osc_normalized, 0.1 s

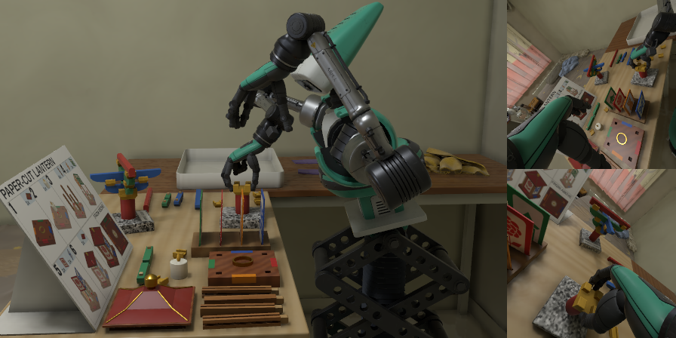R 378 -2 105, 1 0 -100, 100 3 1, 43, tips 15 16 124, 24 74 125, 6 74 125, -10 43 56, -22 42 51. L 298 369 335, 0 -1 -100, -86 50 0, 96, tips 15 12 123, 21 -106 124, 4 -106 125, -13 -107 122, -28 -104 102. Base. Camera 243 1529 498, 6 -97 -22, -100 -6 0

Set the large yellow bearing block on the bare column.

[0.000, 0.000, 0.000, 0.000, 0.000, 0.000, 0.41, 0.000, 0.000, 0.000, 0.000, 0.000, 0.000, 0.000, 0.000, 0.000, 0.000, 0.000, 0.000, 0.000, 0.000, 0.000, 0.000, 0.000, 0.000, 0.000, 0.000, 0.000, -1.00, 0.000, 0.000, 0.000, 0.000, 0.000, 0.000, 0.000, 0.000, 0.000, 0.000, 0.000, 0.000, 0.000, 0.000, 0.000, 0.000, 0.000, 0.000]
